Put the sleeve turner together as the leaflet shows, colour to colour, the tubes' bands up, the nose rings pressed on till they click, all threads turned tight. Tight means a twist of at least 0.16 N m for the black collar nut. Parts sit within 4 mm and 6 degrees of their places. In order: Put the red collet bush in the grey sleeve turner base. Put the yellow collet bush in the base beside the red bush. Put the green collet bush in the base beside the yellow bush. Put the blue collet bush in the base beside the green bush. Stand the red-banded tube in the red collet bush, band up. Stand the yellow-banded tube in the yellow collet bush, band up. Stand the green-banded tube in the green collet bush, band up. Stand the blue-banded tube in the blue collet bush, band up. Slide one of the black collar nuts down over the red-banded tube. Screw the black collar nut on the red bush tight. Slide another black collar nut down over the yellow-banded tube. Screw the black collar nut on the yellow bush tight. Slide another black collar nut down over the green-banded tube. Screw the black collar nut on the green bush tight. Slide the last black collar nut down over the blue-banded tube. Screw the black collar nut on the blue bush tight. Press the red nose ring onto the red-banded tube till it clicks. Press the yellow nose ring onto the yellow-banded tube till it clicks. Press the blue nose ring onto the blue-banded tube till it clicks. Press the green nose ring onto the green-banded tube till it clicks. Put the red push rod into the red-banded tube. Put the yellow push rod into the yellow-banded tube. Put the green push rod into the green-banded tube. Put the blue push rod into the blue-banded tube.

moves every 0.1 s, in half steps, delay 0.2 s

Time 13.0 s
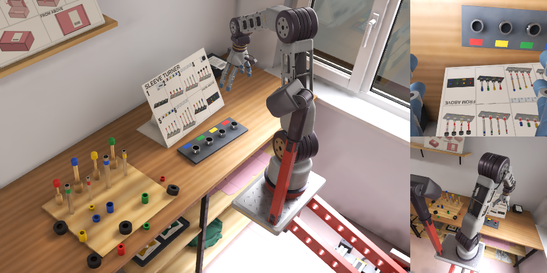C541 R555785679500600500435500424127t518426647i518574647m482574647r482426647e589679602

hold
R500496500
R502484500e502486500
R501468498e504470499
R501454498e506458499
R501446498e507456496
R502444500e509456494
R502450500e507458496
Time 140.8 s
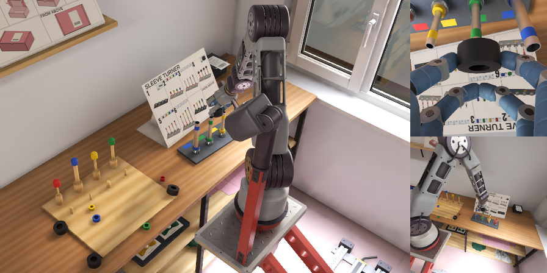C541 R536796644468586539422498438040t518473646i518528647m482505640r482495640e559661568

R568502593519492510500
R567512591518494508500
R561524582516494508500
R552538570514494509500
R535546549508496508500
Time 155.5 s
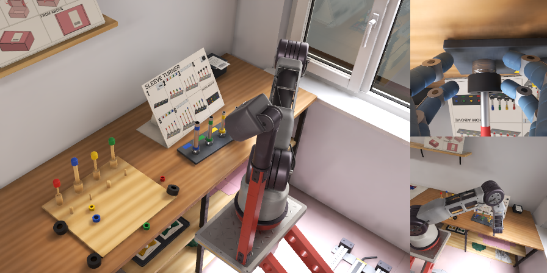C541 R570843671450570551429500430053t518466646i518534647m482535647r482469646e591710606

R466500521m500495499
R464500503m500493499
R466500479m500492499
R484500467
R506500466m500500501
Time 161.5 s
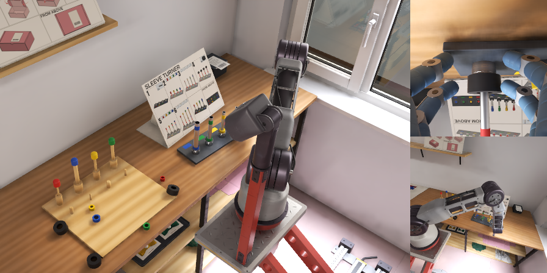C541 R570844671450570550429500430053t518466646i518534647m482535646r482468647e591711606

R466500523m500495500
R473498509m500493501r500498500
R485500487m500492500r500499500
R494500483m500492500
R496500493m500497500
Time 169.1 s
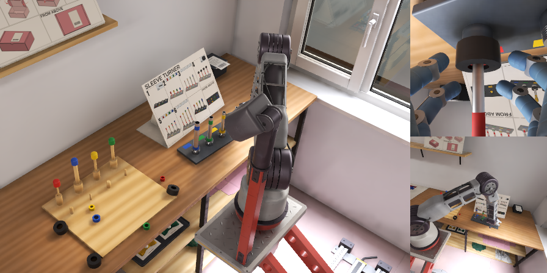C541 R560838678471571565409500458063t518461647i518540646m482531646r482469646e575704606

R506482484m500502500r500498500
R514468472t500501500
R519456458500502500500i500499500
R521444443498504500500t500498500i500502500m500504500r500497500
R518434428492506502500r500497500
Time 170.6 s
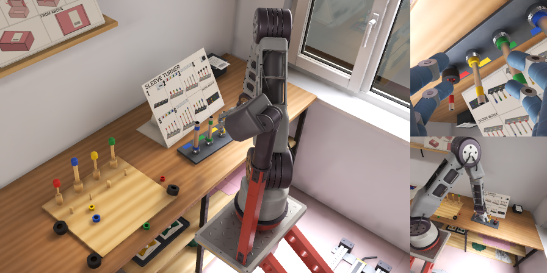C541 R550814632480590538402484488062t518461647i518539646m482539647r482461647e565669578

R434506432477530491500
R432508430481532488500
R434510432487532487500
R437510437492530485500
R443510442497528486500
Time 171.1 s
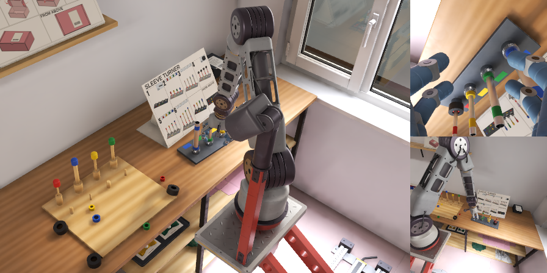C541 R534815615496598522402492516062t518461647i518539646m482539647r482461647e548665571

R438512441501530487500
R432514432505532488500
R424516426509532487500
R419518421514530490500
R417524419517528494500
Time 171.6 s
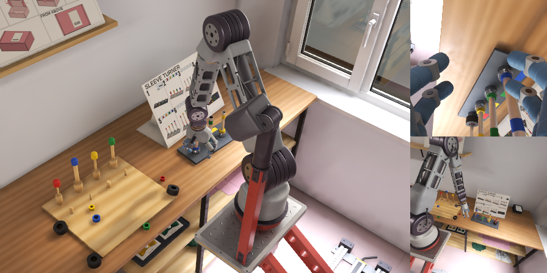C541 R518818599513597521409503541062t518461647i518539646m482539647r482461647e529666563

R419528419520524497500
R425536428518520500500
R434544438515516501500
R452550456509512502500
R473550476502506500500
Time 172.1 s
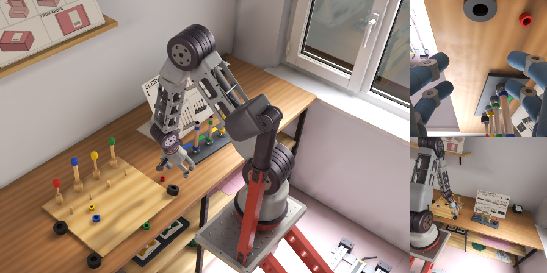C541 R499825580523592531420499560062t518461647i518539646m482539647r482461647e505673549

R488542493496502501500
R496530499
R500516502496500501500
R502506501498500499500
hold
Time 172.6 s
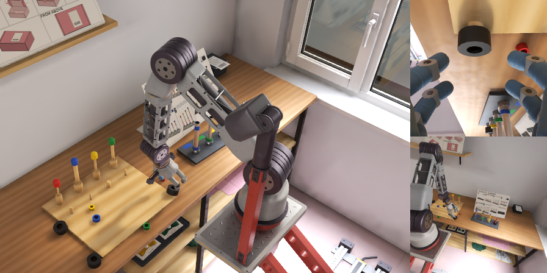C541 R493835575524592531423499563062t518461647i518539646m482539647r482461647e493683547

R500500500
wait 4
R500502498
hold
hold
hold
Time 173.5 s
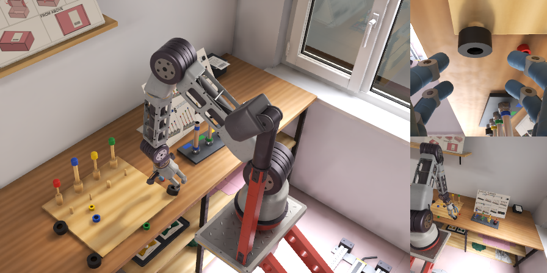C541 R494835575525592530423500563062t518461647i518539646m482539647r482461647e493684548

R505514503
R512530505499500502500
R514542509
R513542511t500502500i500498500m500498500r500502500
R509534510t500503500i500496500m500496500r500504500
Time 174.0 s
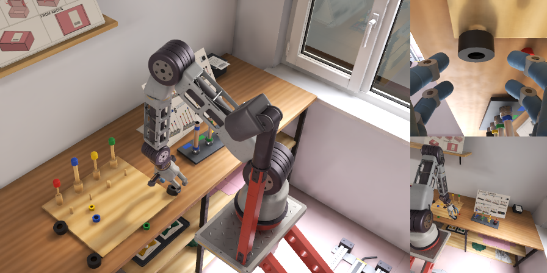C541 R496840576524592530423500563062t518461647i518539646m482539647r482461647e491688551

R506522507t500511498i500484497m500484497r500516497
R503510503t500501500i500498500m500498500r500502500
hold
Ri500507501
Rt500502500i500498500m500498500r500502500
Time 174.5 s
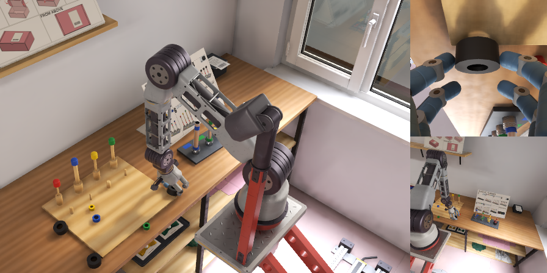C541 R497846578524592530423500563049t518467646i518531646m482531646r482469646e489693554

Rt500507500i500493500m500493500r500507500
Rt500510500i500489500m500489500r500511500
Rt500511500i500489500m500489500r500511500
Rt500505498i500493498m500494498r500507498
Rt500516494i500476491m500480492r500520492
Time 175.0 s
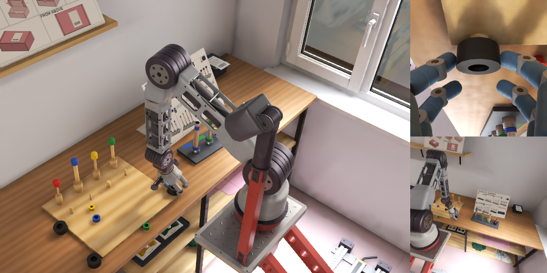C541 R497846578524592530423500563044t518470647i518530647m482527646r482473647e489693554

Rt500527489i500461482m500468484r500532484
Rt500530487i500459480m500469484r500531483
Rt500534486i500456479m500479489r500521489
R500492500m500482491
R500484500
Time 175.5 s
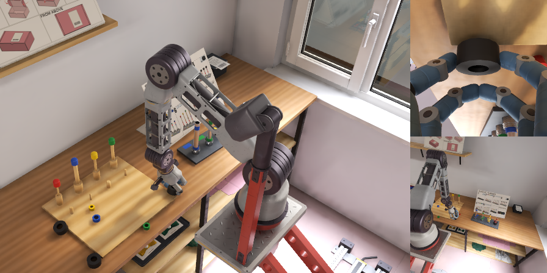C541 R497846578524592530423500563040t518472646i518528646m482505638r482495638e489693554

R500470500t500532487i500455478m500481490
R500464500
R500466500
R500480500
R500490500
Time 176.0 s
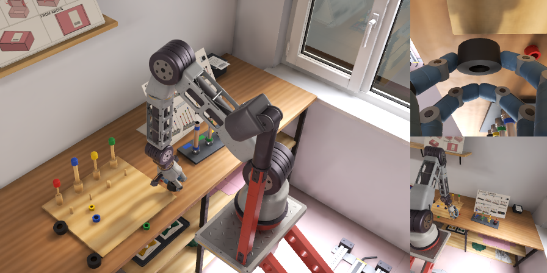C541 R497839578524593530422499563040t518473646i518528646m482505640r482495640e492688553

hold
hold
hold
R503490505502500500500
R510480514
R516470525500496500500
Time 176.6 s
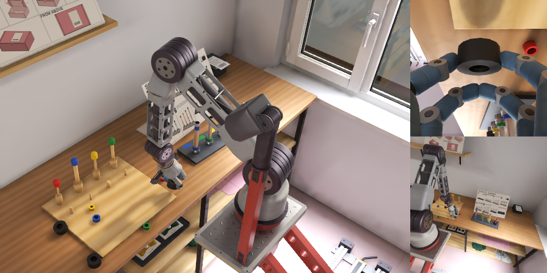C541 R497838578524592530423500563040t518473646i518528646m482505640r482495640e493686552

R522466538498492500500
R532452554496486501500
R539440569494480501500
R545434576493474504500
R546434577493470506500
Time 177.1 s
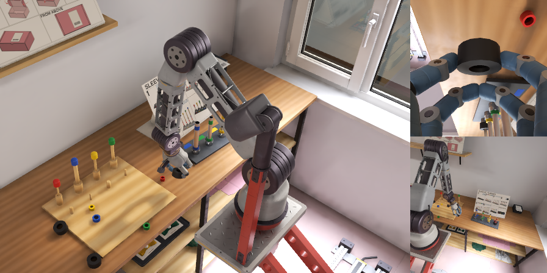C541 R502828587521593530418500558040t518473646i518528646m482505640r482495640e502679555

R545434576495466505500
R543436574499464504500
R542440570503464505500
R541442568503462505500
R538444563505462505500
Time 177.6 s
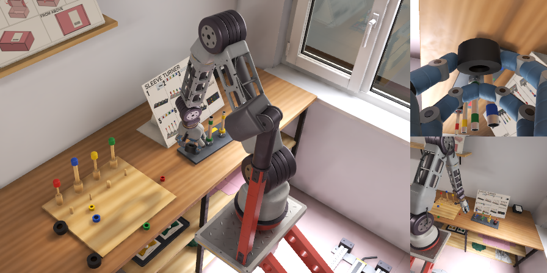C541 R514811608506595531404497529040t518473646i518528646m482505640r482495640e530663559

R535446561509464504500
R535450559511464503500
R535452559513464501500
R535454557515464501500
R535454557515466501500
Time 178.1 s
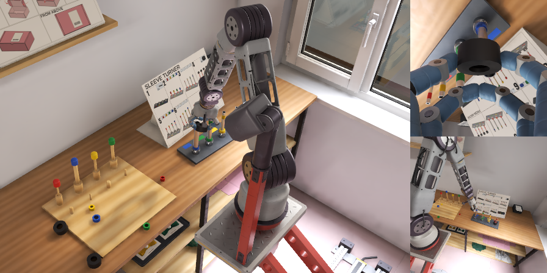C541 R523797624491592538400492497040t518473646i518528646m482505640r482495640e546657557

R535456559516466500500
R535458561518466498500
R538462563520468497500
R539466567522468497500
R542476572522468497500
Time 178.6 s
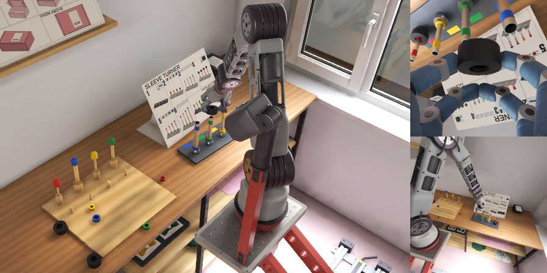C541 R530788637481587545405495469040t518473646i518528646m482505640r482495640e554655556

R543486576522468497500
R546512577520468497500
R542538572516468500500
R534564556512470505500
R523574536507474511500
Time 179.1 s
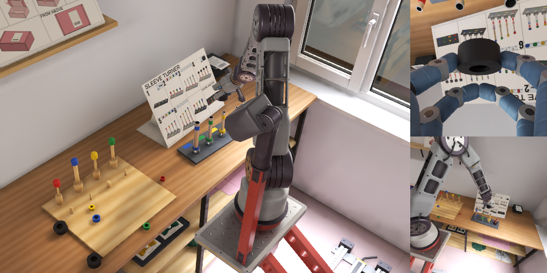C541 R541785656469579553417505444040t518473646i518528646m482505640r482495640e562659564

R512570518503480512500
R506558509500488508500
R503538503498496507500
R500526502
R500512500499500502500
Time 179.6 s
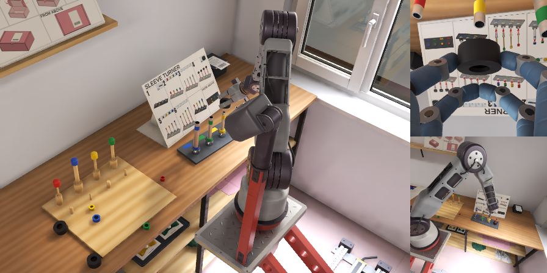C541 R545801663454574549428501430040t518473646i518528646m482505640r482495640e570672583

hold
hold
hold
R500508500
R498518500
R498524500i499454477
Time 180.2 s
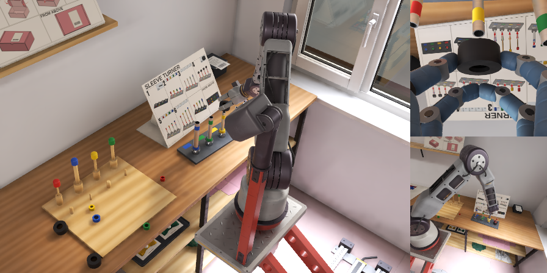C541 R545804663453574548428499430040t518473646i518528646m482505640r482495640e571675585

R498524500
R499526502
R498528500
R500528500
R502524500
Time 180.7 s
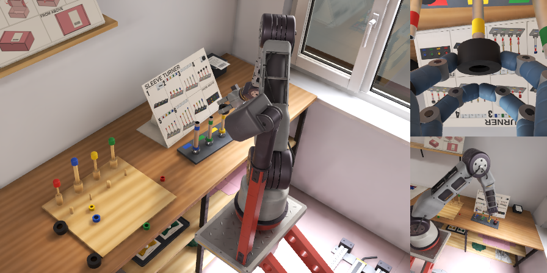C541 R545809663453574548428500430040t518473646i518528646m482505640r482495640e571679589

R500520500
R500518498
hold
R500504500
hold
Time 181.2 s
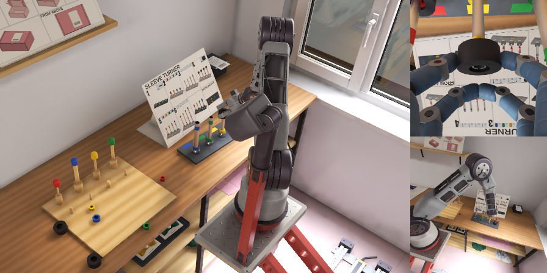C541 R544815663453574548428499430040t518473646i518528646m482505640r482495640e571683592

hold
R500520500
R500542500
R500564500
R500572500
R500572500
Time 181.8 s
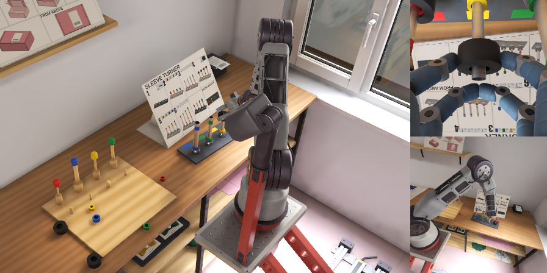C541 R544819663453574548428499430040t518473646i518528646m482505640r482495640e571686595

R500562500
R500544500
R500530500500500500500
R500518500
R500512500
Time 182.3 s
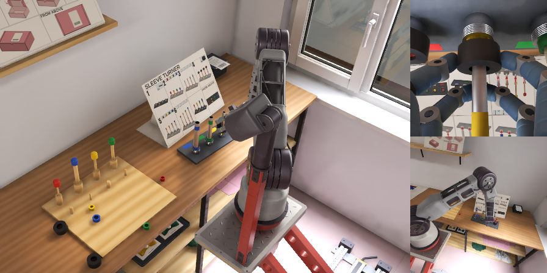C541 R544835663453574548428499430040t518473646i518528646m482505640r482495640e572699603

Ri500455479
hold
R497506503
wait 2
Rt500517495i500475493m500490495r500510495
Rt500499500i500499500m500499500r500501500
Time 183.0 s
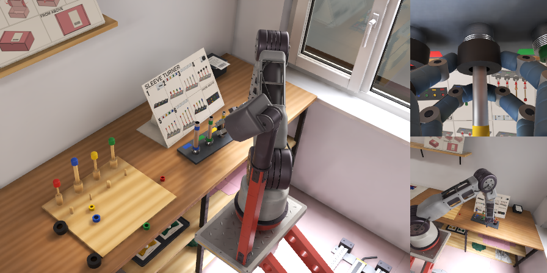C541 R545837663453574548428500430040t518473646i518528646m482505640r482495640e572700604

Ri500500501m500501500r500499500
Ri500501500
Rt500501500
Rt500500499m500501500r500500499
Rt500496500i500503500m500505501r500495501
Rt500492500i500508500m500516504r500484504
Rt501492500i500508500m500522505r500478505
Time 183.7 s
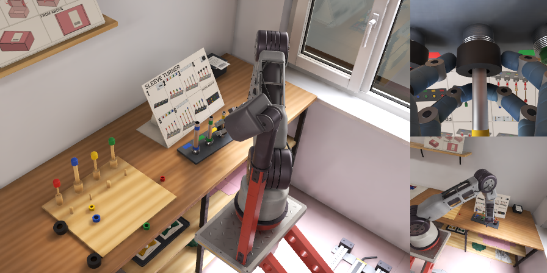C541 R545838663453574548428500430047t518469646i518531646m482509641r482492640e572701604

Rt501496500i500504500m500519504r500480504
Rt500501500i500499500m500512502r500487502
Rm500507501r500493501
R510508489502500501500t500503501i500497500
R526524473505498505500r500498501
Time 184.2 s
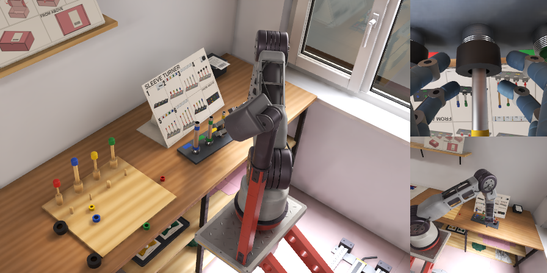C541 R544838663453574548428499430058t518463646i518537646m482532646r482468646e572701604

R525530465505498505500
R502518473t500501500
R489506480i500499500
R503500477
R513500470r500506500
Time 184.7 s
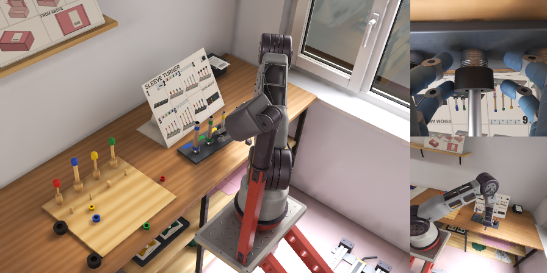C541 R547842657450571550429500430054t519466647i518535646m482533646r482463647e576705606

R514500464r500509499
R523502484r500510499
R547502526r500511499
R545500549r500508499
R511500536r500499500
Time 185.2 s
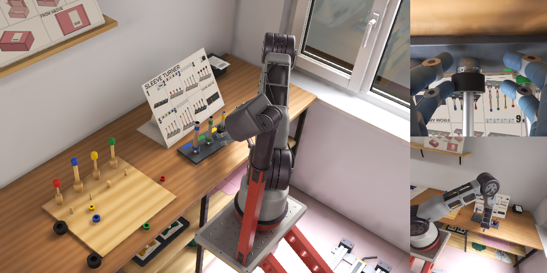C541 R551842652450571550429500430053t518466647i518534646m482534646r482466647e578704605

R476500520
R466500523
R464500513502502500500m500495500
R460500489m500492500r500499500
R472500470m500492500
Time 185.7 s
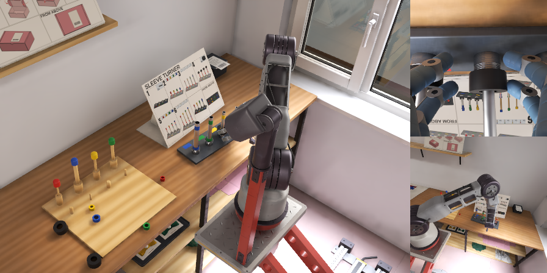C541 R551842660450571550430500429053t518466647i518534646m482540646r482467646e579706606

R496500466m500498500
R514500466m500501500
R515500461r500507499
R525500484r500509499
R545500526r500510499
